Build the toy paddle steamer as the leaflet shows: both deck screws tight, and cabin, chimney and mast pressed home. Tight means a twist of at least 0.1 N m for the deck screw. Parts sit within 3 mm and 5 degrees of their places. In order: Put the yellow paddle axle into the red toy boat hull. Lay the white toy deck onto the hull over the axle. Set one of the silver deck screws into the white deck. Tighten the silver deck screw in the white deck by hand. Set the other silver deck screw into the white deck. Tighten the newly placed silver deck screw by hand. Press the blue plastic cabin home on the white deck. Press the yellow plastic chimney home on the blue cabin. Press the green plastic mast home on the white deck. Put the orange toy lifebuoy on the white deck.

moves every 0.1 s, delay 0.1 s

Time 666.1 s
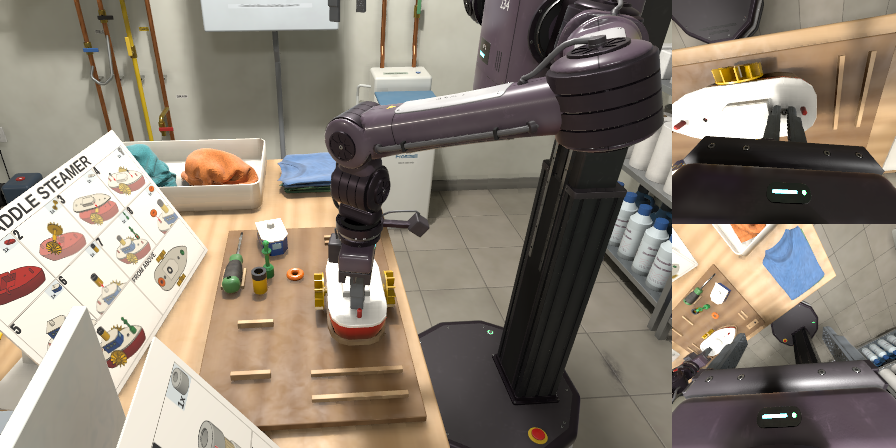C533 R507548524500600500547500588110e563476579 L510637403500600500475500403009e566538367

L501499501500552500500
L501499501500552500500
L501499501500552500500e496493502
L501499501500551500500
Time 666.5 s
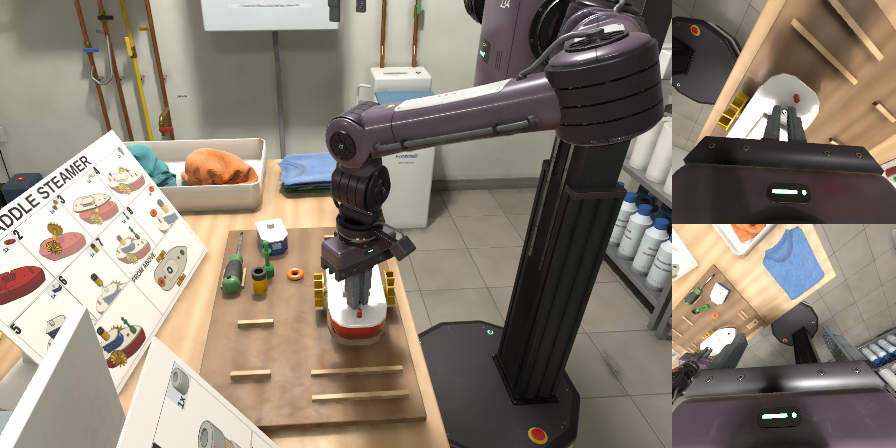C533 R507548524500600500547500588110e563476579 L509637403500600500413500450009e566537367

L501499501500551500500
L501499501500548500500
L501499501500530500500
L501499501500511500500
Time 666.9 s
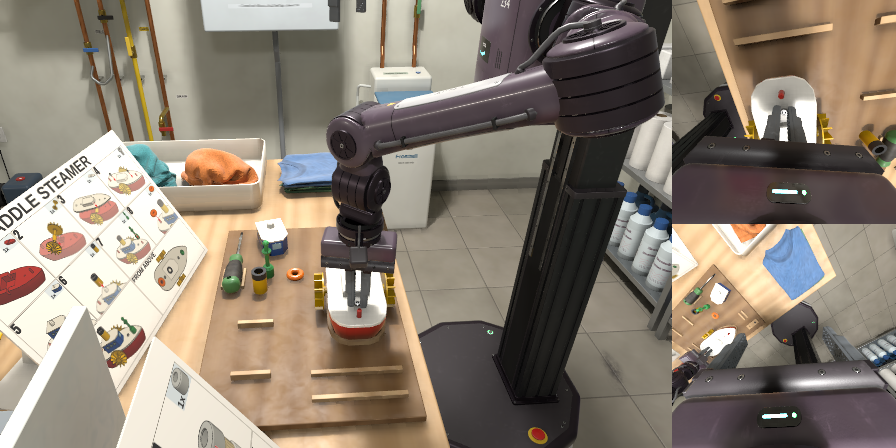C533 R507548524500600500547500588110e563476579 L509637403500600500403500523009e565535367

hold
hold
L501499501500500500515
L501499501500500500507
hold
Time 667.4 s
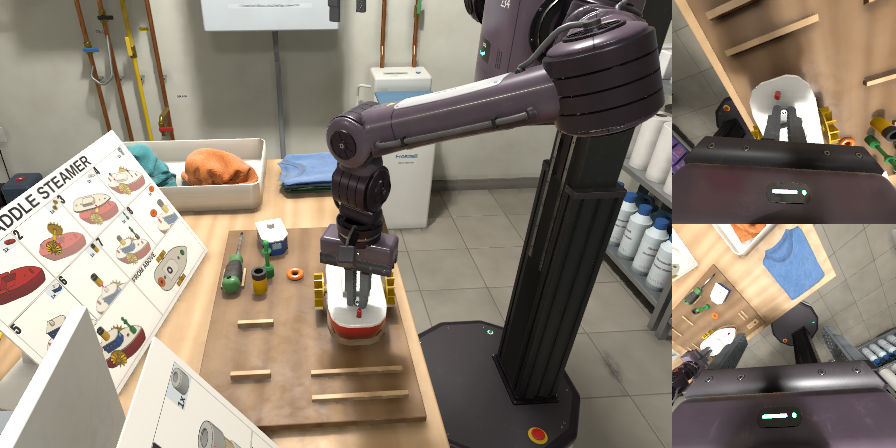C533 R507548524500600500547500588110e563476579 L509637403500600500406500533009e565534367

hold
hold
hold
L501498501500496500500
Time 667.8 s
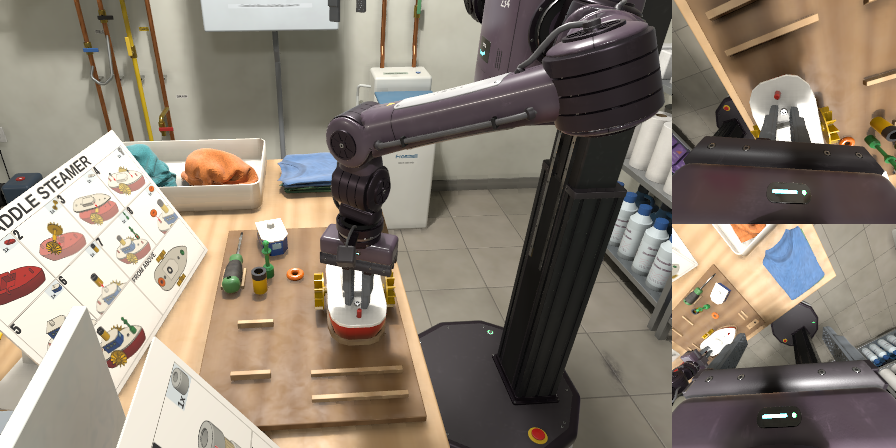C533 R507548524500600500547500588110e563476579 L509637403500600500406500533016e565534367

L501494501500475500500
L501490501500454500500
L501491501500444500500e502499499
L501494500500443500500e500499500
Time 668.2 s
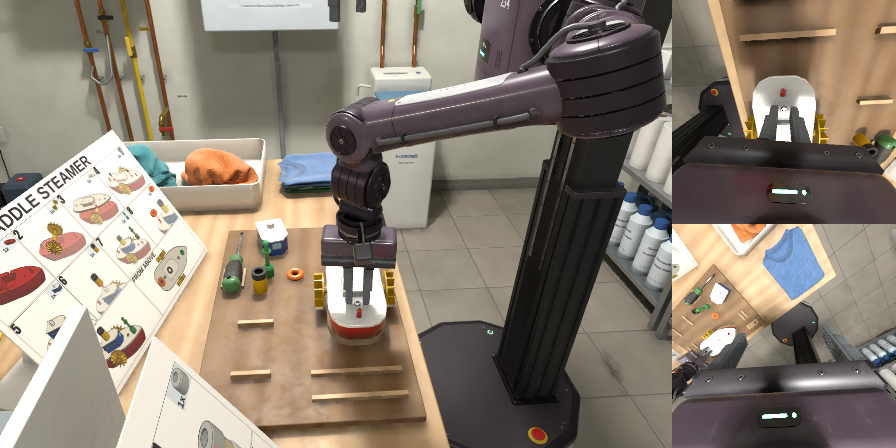C533 R507548524500600500547500588110e563476579 L509634403500600500400500497016e566535367

L501496500500442500500e500502500
L501498501500442500500e498503501
L501500501499443500500
L501499501499442500500
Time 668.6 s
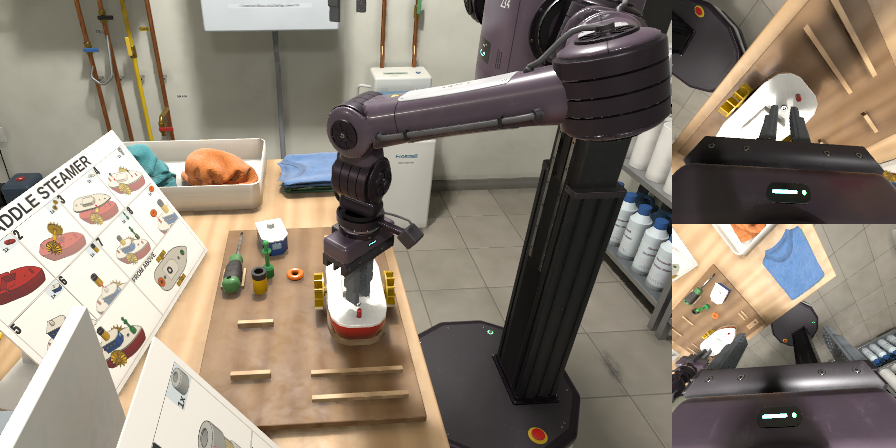C533 R507548524500600500547500588110e563476579 L510633403500600500438500421016e567535366

L501500501500442500500
L501499501500443500500
L501499500500443500500e499501501
L501499501500442500500
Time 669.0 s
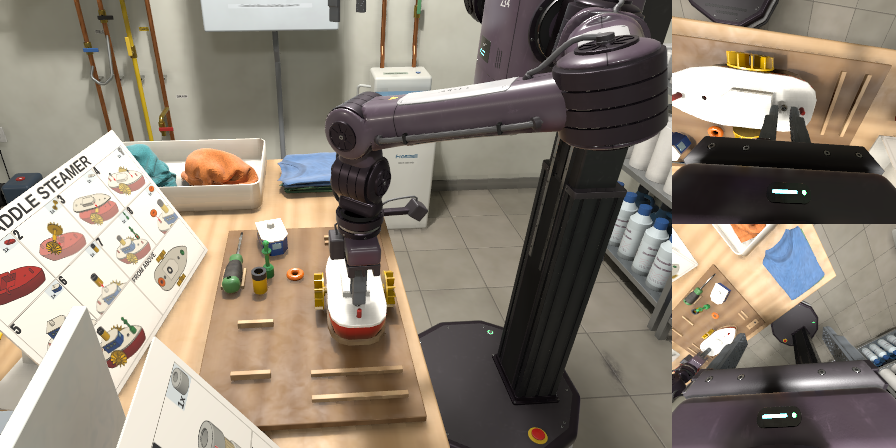C533 R507548524500600500547500588110e562476579 L510633403501600500521500402016e567538366

L501499501499442500500
L501500501499443500500
L500501501500443500500
L501502501500442500500e498502500
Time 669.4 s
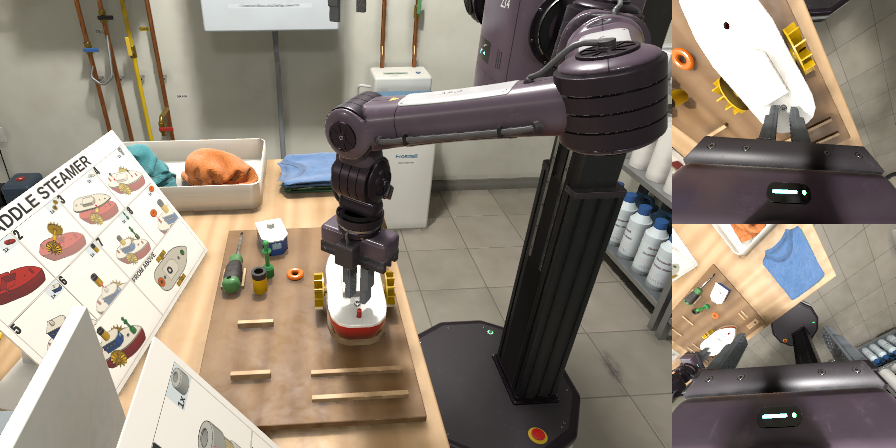C533 R507548524500600500547500588110e563476579 L510633403500600500588500453016e568539366

L501505501500442500500
L500506501500447500500
L500505501500467500500
L500502501500488500500
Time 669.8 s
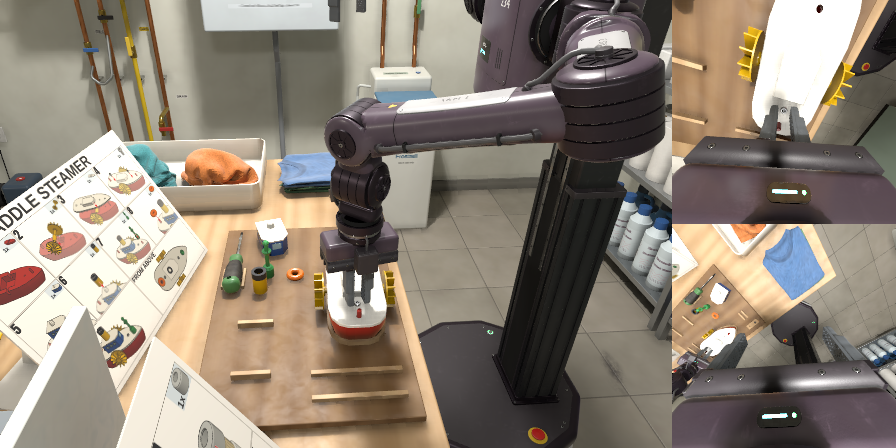C533 R507548524500600500547500588110e563476579 L509636403500600501593499536016e567541366

L501500501
hold
hold
L501499500499500500484
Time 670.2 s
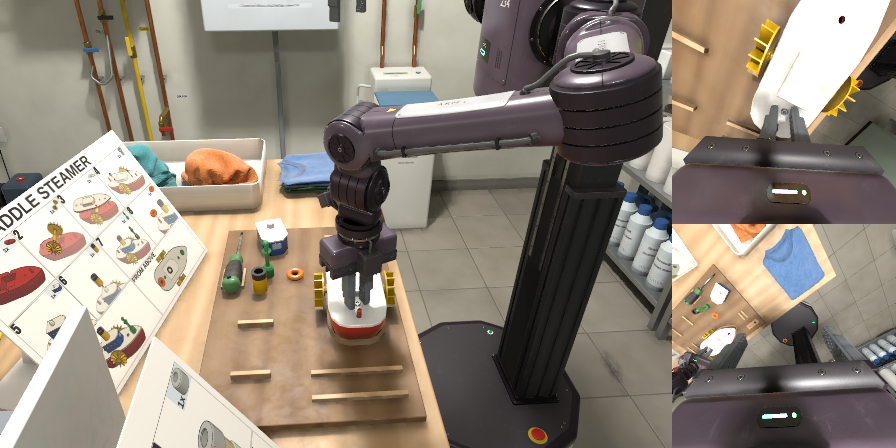C533 R507548524500600500547500588110e563476579 L509636403500600501589499546016e567541366

hold
hold
hold
hold
